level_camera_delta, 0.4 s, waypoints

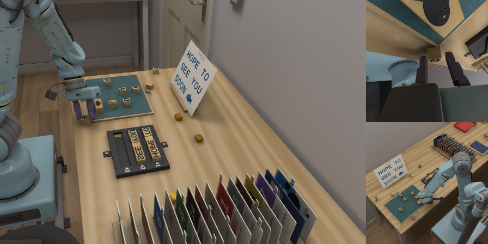R -297 615 881, 18 90 -39, 92 -29 -25, 34. Camera 632, 3 58 82, 100 -5 0

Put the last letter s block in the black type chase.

R500500500500500500485
